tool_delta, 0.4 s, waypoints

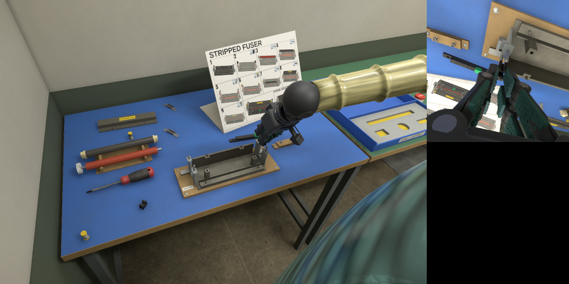R 174 552 614, -18 88 44, -93 0 -38, 11. Base. Camera 671, 2 69 72, 100 -3 0

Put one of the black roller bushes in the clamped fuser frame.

R512501521500500500496 B500500500
